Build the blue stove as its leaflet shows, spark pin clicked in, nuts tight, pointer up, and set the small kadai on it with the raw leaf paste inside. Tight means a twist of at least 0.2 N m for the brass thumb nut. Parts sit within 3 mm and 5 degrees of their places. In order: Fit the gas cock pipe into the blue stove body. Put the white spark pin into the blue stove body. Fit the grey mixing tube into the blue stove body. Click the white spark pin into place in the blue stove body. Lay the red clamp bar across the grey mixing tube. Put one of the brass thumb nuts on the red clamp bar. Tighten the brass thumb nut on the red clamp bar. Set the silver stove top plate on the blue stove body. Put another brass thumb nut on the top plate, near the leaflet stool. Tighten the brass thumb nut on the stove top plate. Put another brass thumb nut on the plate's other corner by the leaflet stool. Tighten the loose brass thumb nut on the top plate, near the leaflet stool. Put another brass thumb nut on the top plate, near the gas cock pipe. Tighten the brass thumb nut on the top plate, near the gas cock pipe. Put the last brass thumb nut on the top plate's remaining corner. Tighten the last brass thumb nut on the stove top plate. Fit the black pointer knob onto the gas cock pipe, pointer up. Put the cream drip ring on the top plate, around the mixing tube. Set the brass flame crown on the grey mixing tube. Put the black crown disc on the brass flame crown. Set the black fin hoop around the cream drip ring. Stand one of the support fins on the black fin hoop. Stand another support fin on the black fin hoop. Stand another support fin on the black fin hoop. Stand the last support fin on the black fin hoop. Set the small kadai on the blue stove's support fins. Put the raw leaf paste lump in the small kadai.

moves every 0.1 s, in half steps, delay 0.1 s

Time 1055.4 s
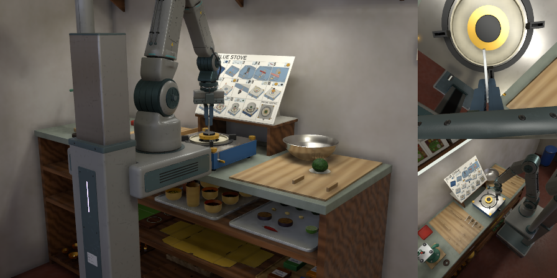C513 R500590675500600502600500508003e474461627

hold
hold
hold
hold
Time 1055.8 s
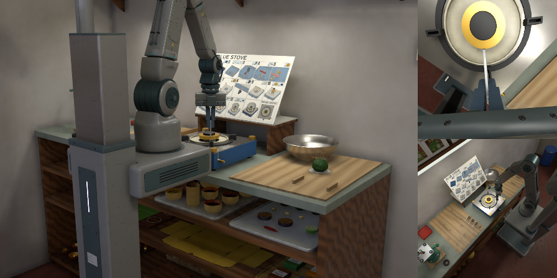C513 R501591674500600502600500507003e475461628

R499510501
R499520504499502499500
R500522503
R500518503500502500500
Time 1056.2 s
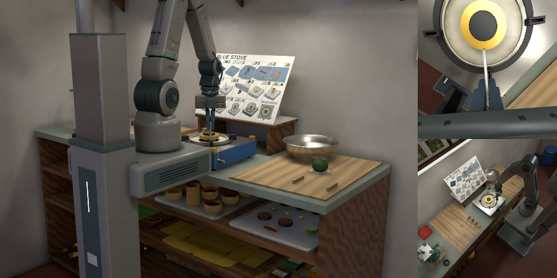C513 R501593675501600501600499506003e476462630

R499516499
R499518499
R499524499
R500528497
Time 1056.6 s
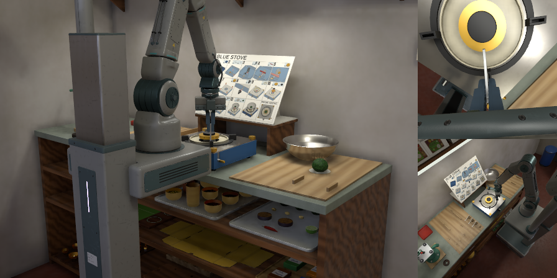C513 R501595675501600502600499505003e477463632

R500528497
R499528499
R499524499
hold
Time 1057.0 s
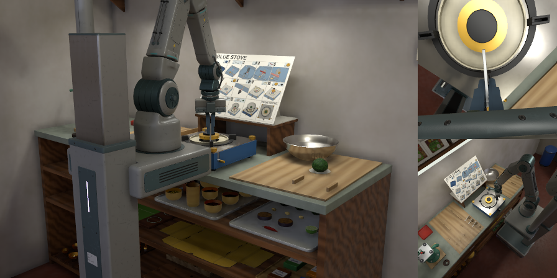C513 R501597675501600502600499505003e478463634

hold
R500514497
R500512497
R500506497
R500496497
R500488497
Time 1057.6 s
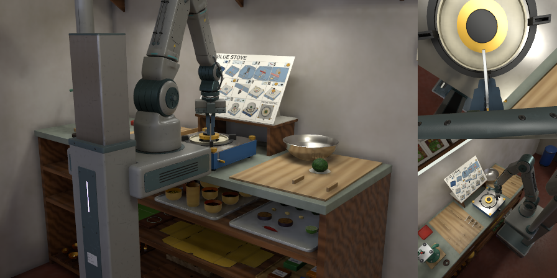C513 R501597675501600502600499505004e478464634

R500480500
R500484500
hold
hold
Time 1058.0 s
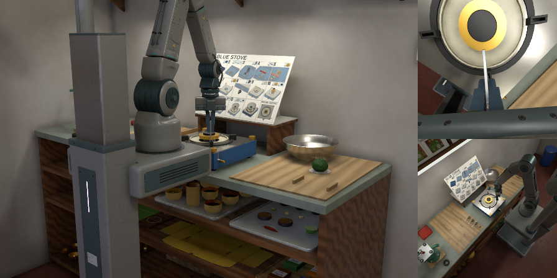C513 R501595675501600501600499505004e477463632

hold
hold
R501508499503496500500
R504514498506494503500
R504514498506494503500
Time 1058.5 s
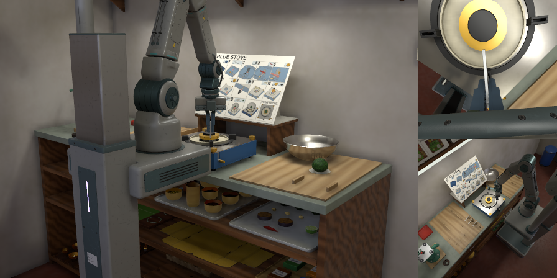C513 R501596675500600502600499507004e477463632

R503510500
R499510501
R499510501
hold
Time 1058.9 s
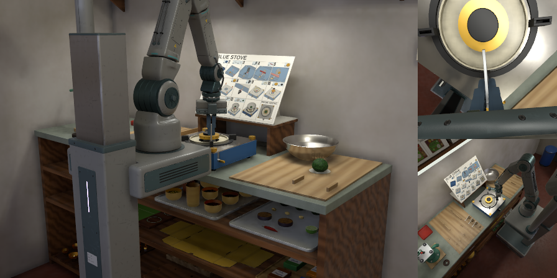C513 R502598675499600504600500509004e480464633

hold
hold
R500504500
R500510500
R500514500
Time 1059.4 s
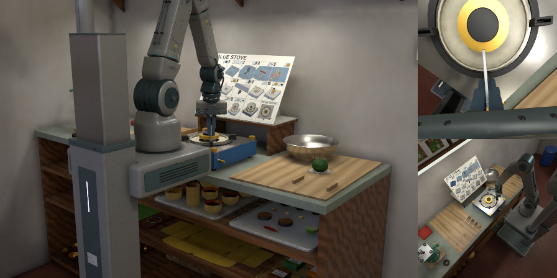C513 R502599675499600504600500509004e480464634

R500514500
R500512500
R500508500
hold
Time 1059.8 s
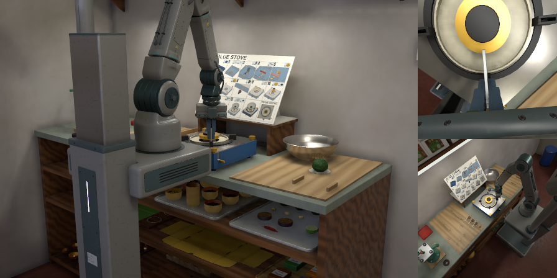C513 R502602675499600504600500509004e482465636

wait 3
R499502499
hold
hold
R500500500
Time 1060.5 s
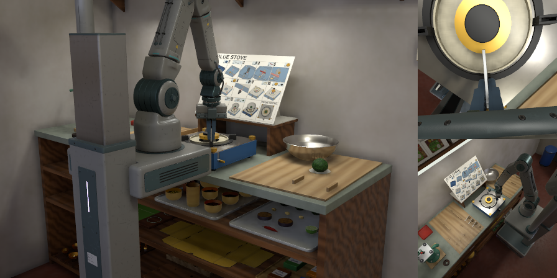C513 R502602675499600504600500509004e482465636

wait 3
R500500500500500500514
R500500500500500500512
hold
hold
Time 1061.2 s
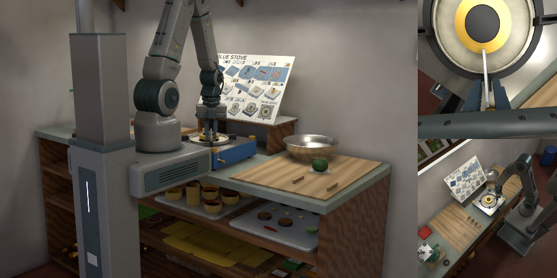C513 R502602675499600504600500509015e482465636

R500488500
R500458500
R499424501
R494396503
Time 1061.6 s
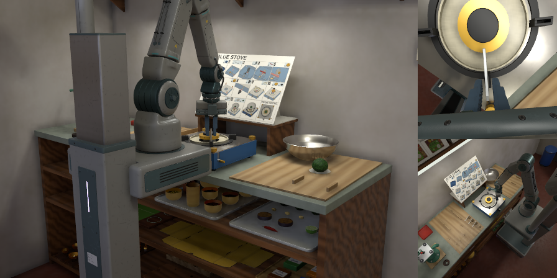C513 R502596675499600504600500509016e480464634

R481404517499494499510
R447450546499482499500
R418500571496472499500
R403528584496468499500
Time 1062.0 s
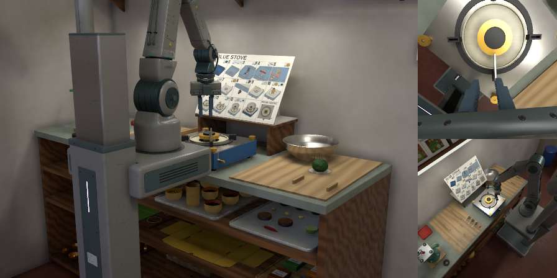C513 R494581681500600504599499517026e471459622

R401534586496466499500
R400534584497466500500
R399536586497466500500
R400536584499466499500
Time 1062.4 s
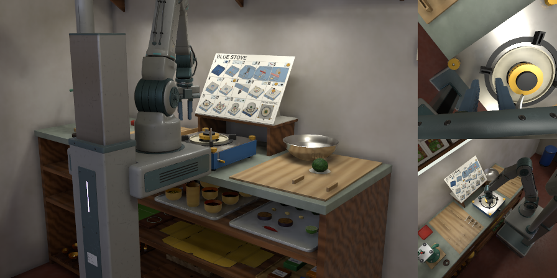C513 R474588699501600500592499540026e470463637

R401534586499466499500
R401534586499468499500
R400534587497468500500
R401534586497466500500
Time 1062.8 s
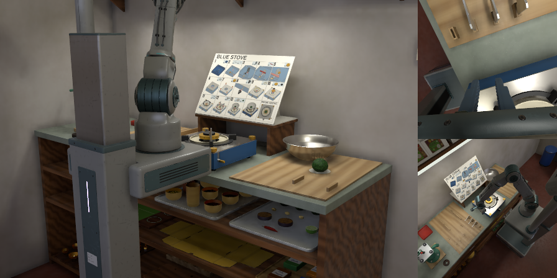C513 R453596716502600498580499561026e465472655

R411536575499470499500
R435538554500478500500
R463532533500488500500
R486518514
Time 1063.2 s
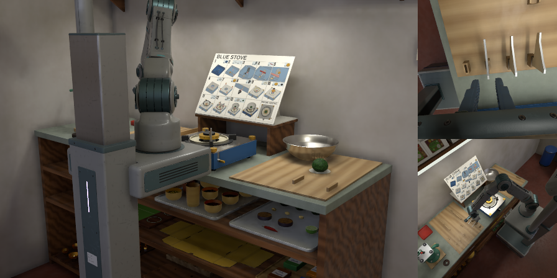C513 R436603730503600497567500575026e458485670

hold
hold
hold
hold
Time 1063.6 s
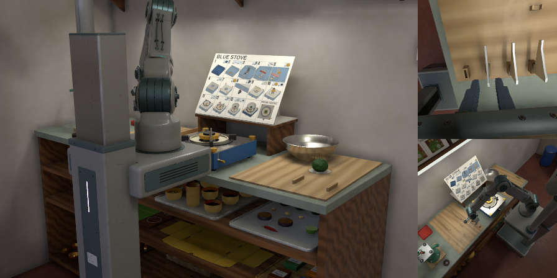C513 R435605731503600497566500575026e457487672

hold
R501498499
R503498500500498500500
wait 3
R500512500
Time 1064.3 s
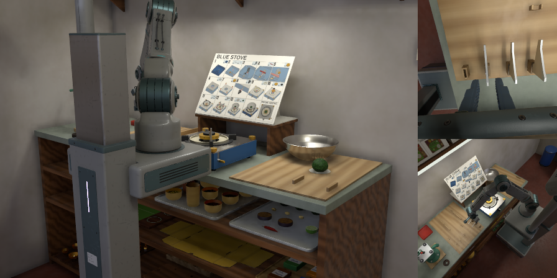C513 R436604731503600497565500576026e457487672

R500524500
R500532500
R500532500
R500530500
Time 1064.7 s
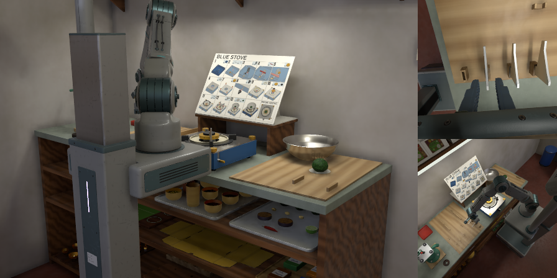C513 R436608731503600497565500576026e457489674

R500530500
R499524499
R499516499
R500508500
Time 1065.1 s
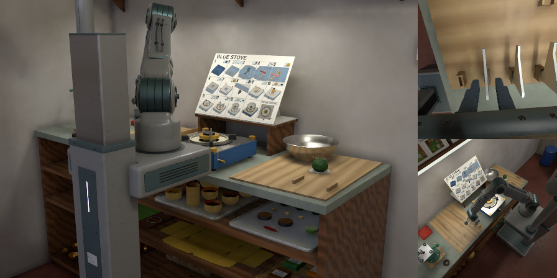C513 R436615731503600497565500576026e456492677

hold
hold
R501498499500500500474
hold
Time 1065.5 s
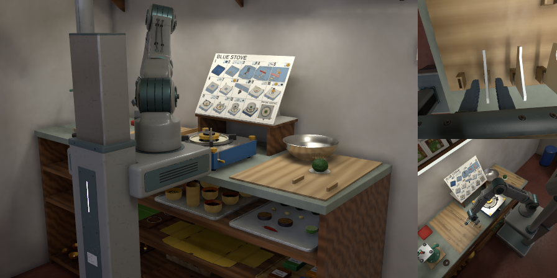C513 R436616731503600497565500576026e456493677

R500500500
hold
hold
hold
R500468500
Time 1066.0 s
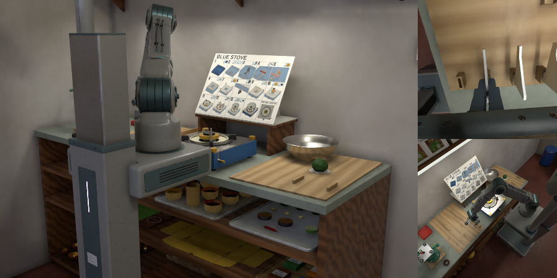C513 R436615731503600497565500576003e456493677

R503436497501506501500
R518428484503530500500
R536446468501558499500
R547464459500576500500
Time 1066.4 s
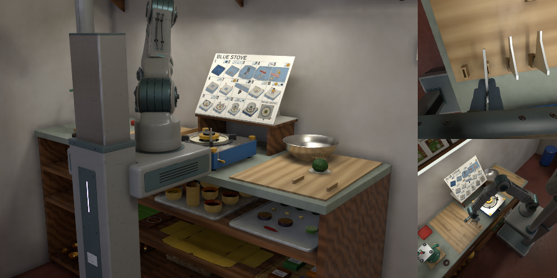C513 R438605729503600498575499566003e457486672

R553472454500586500500
R556476451501590499500
R556478451501588499500
R554478452501588499500
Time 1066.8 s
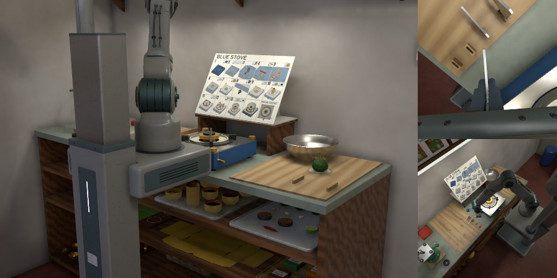C513 R449599720501600498599499510003e458478662

R556478454501590499500
R554478452501590499500
R554478452503588500500
R556478454503588500500
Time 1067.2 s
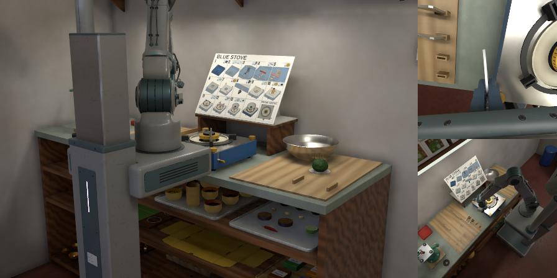C513 R460594710500600499585499448003e458471653

R556478454500588500500
R554478452500590500500
R553480454501586499500
R542492462501568499500
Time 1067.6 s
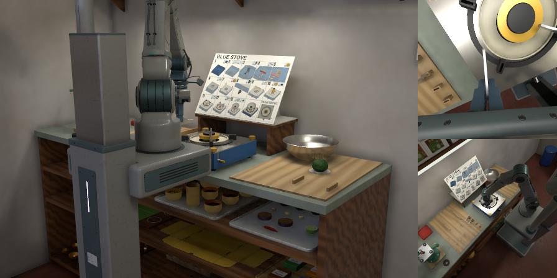C513 R472590700499600500537501407003e459466644

R529506475500548500500
R517510488499526499500
hold
hold
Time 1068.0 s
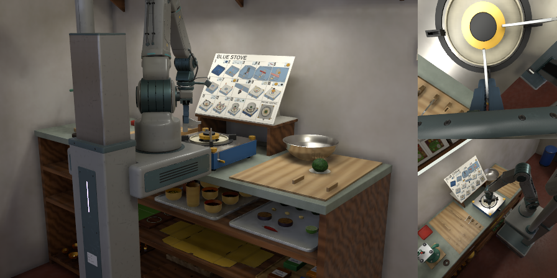C513 R477591696500600500508500400003e460465641

hold
R497508500e492504509
R496518499500498500500
R497522500
